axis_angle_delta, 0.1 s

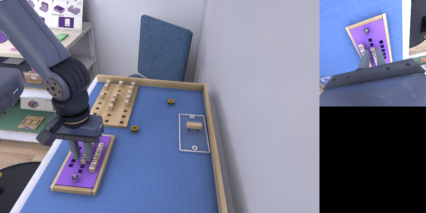R 483 -134 61, -1 0 -100, -100 0 1, 21. Base. Camera 689 -509 518, -4 80 -60, 100 8 5

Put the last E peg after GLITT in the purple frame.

position: 0.8 3.6 1.9; rotation: 0.15 0.50 0.85 0.1
base: 0.0 0.0 0.0
